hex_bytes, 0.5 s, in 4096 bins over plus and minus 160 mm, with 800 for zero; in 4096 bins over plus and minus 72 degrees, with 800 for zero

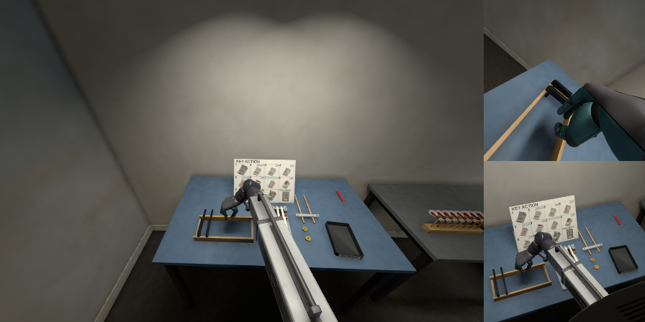R -69 736 560, -3 100 -1, -100 -3 -1, 14, tips 15 33 122, 23 62 123, 7 63 122, -8 31 79, -18 32 70. Base. Camera 872, 0 56 83, 100 0 0

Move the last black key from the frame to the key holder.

82223E7E18117F9802D8C800800800800800800800800800800800800800800800800800800
